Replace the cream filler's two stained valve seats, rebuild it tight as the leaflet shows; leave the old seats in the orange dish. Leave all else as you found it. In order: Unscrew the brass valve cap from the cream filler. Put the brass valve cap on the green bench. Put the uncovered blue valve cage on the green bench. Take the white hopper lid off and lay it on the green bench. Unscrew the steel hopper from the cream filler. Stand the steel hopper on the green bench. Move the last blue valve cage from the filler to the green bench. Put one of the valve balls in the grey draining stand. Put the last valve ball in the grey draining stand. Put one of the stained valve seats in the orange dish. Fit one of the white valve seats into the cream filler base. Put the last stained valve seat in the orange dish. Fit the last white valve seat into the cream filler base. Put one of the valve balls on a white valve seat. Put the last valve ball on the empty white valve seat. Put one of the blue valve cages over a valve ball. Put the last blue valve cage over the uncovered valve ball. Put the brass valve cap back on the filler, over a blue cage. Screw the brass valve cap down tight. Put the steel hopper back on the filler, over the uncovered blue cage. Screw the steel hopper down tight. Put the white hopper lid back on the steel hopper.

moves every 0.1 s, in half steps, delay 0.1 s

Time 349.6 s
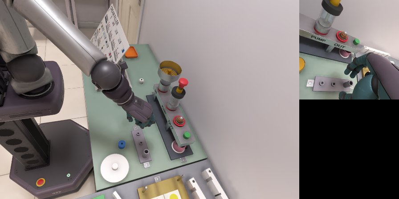C549 R517626341500600500599500489038t515520624i524572626m506573625r490540566l478539559e417532367

R554408608500508500500
R554410608500508500500
R555414613502508500500
R557418615502508498500
R559426617502508498500
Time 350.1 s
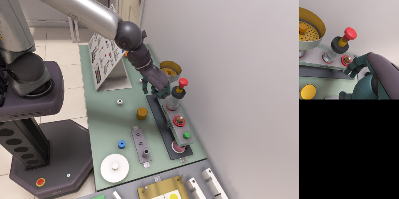C549 R528609362500600500599500485038t515520624i524572626m506573625r490540566l478539559e416531371

R560434622500508498500
R561448624500508500500
R565464629500508500500
R559480617500508500500
R548490597
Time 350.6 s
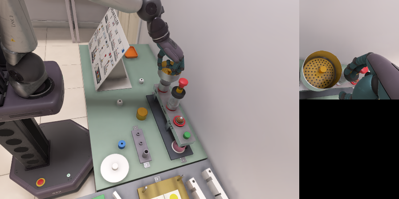C549 R540600386499600500598500480037t515520624i524572626m506573625r490540566l478539559e427533371

R534496568500504498500
hold
R507498516
hold
hold
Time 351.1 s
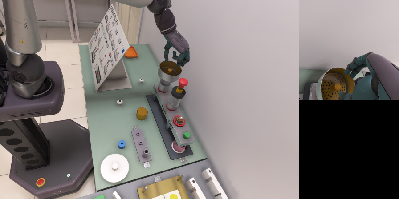C549 R545599394500600500597500478037t515520624i524572626m506573625r490540566l478539559e433535373

hold
Rt500498500i500504500
Rt500485502i500519499m501510501r500499505l501499501
Rt499466498i499536494m500524499r499509529l501499516
Rt500453487i497544487m499541492r495546548l497520541
Rt500459482i497537484m498545484r495577538l492563539
Rt500474483i498524486m498531486r499576512l489584509
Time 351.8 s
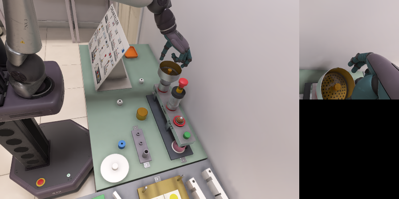C549 R545600394500600500598500478096t515482620i522613618m506604622r488561607l478544590e433535373

Rt500489490m499517490r501547493l491565486
Rt500496496m499507495r502518493l498531480
Rr501511494l501509490
R498506500t500507507i500488510m500489510r500492508l504493507
R498518500t500512510i500488510m500488510r500491508l503492508
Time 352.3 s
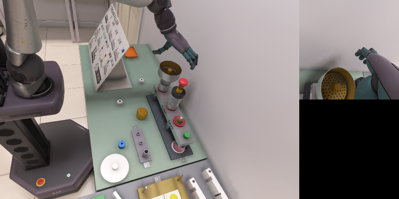C549 R545600394500600500598500478096t515464607i521629607m504630609r488628606l469624585e433535373

R498532500i500488509m500488509r500488509l502492508
R498540498t500510506i500494504m500493504l501497503
R498542498t500503503i500498501m500499500l500497503
R498544500t501509503i500492503m500495501e513504494
R498534500t500497498i500491506m500490506r500490505l500492506
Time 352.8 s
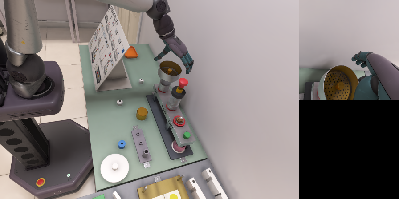C549 R545606394500600500598500478096t515478618i521616618m504616619r488615616l472614595e434535373

R498522500t500505502i500491506r500489505l500490507
R498510498t500506504i500491505m500491505r500489504l500490507
Rt500509505i500487503m500488501r500491501l501491506
Rt500508504i500495502m500495500l501493504
Rt500513503i500501500m500496500r500494500
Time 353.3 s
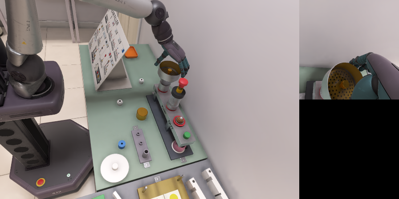C549 R545610394500600500597500478096t515486622i521603625m504602625r488601621l472601604e435535372

Rt500517504i500494502m500496500r500498500l500499501
Rt501535505i499481504m500490501
Rt502552502i499470505m500483500
hold
Rt502551500i499469504m500481500r500499500l500501500
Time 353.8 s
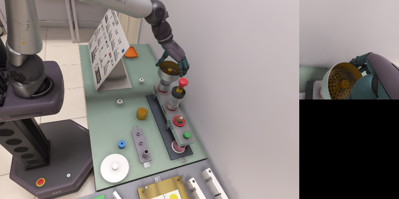C549 R544609394500600500598500478096t515491624i521605625m504602625r488598621l473597606e435535372

R500502498500490500500
R500502498500474500500i499468505
R498502498500450500500
R498502498500424500500
R498504498500404502500
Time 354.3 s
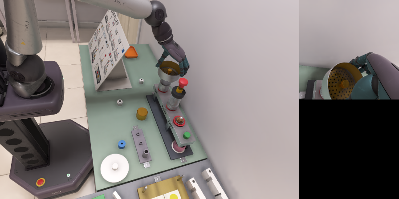C549 R545609394500600500600500492096t515491624i520605624m503602625r488598621l472598606e434535369

R498504498500390502500
R500504498500380500500e553542384
R500502498502368500500
R500502498502360500500
R500502498502354502500
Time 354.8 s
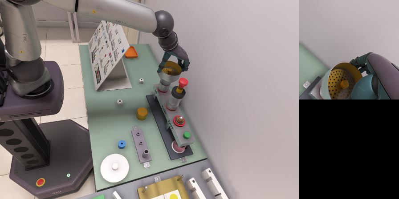C549 R544609394500600499579500561096t515491624i520604625m503601626r488598621l472598606e443543349

R500502498500356500500t500536503i500478504m501488500
R500502498500370500500t499510502i500494502m500497500
R500504498500390500500t499499500i500502500m500502500r500502500l500501499
R498504498500424502500t499498499i499504498m499504500r500504500l500503499
R498502498498460502500t499496498i499506497m500507499r500507500l500506497
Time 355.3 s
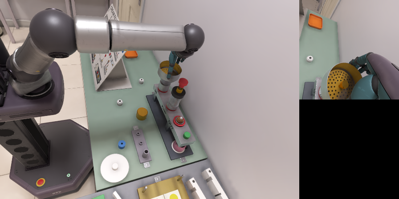C549 R545609394501600501505499600096t516488623i521605624m504602626r488598621l473598605e464561340

R498500500498506502500t498489494i500513492m500513495r500517495l500513492
R496500499498550502500t499489493i501514491
R496498499500592500500t500494496i502509493l500508494
R496498499500624500500t502500499i501500499l499504497
R498498500500644500500t501502501i500497502m501500499
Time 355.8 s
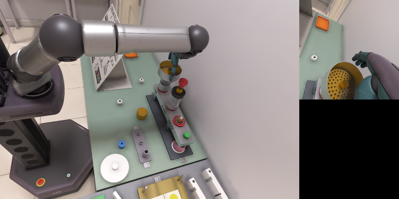C549 R545610394500600500522500597096t515477617i521618616m503615621r488616616l473610598e456553341

R498500500500652500500t500501501i500497503l499503498
R498500500500646498500t501500500i500498502
R498498500501636496500t499500500
R498494498501626496500
R498492498501620496500
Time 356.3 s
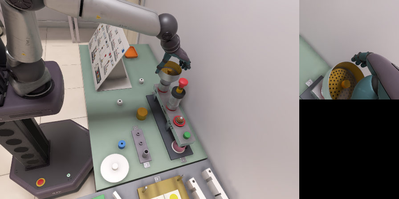C549 R544611394498600500592502539096t516479618i521615619m504615620r488616616l472613596e437537362

R498492500499618496500e484486584
R498492500499622496500
R500494500499628496500
R502494498497628495500
R502494498496618497500
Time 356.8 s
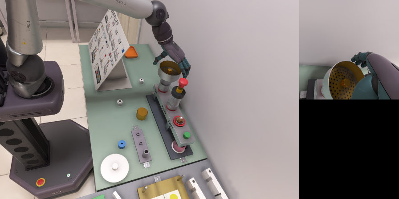C549 R544610394499600502592502461096t515479618i521614619m504615620r488616616l472613596e438536376

R500494498496594497500t500510505i500488506m500489505r500488505l500490507
R498494500496562499500t500511506
R498496500498520500500i500487505m500489504r500489504l500489507
R498498500498476500500t500509503i500489502m500491502r500491502l501492505
R498500500500432500500t500504501i500502499r500493501l501497502
